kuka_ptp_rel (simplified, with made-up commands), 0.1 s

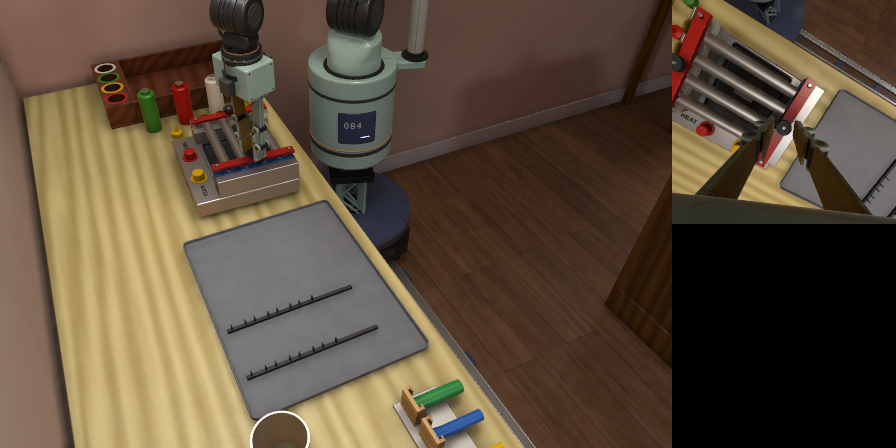R joints 33 23 124 0 33 -163, 523 -321 155, 0 0 -100, 76 65 0, 38. Torso joints 34. Base. Camera 1701 -249 980, -73 8 -68, 11 99 0

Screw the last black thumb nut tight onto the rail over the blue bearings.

PTP_REL {A1 0.00, A2 0.00, A3 0.00, A4 -0.01, A5 0.00, A6 -0.15}
GRIP(15.0)
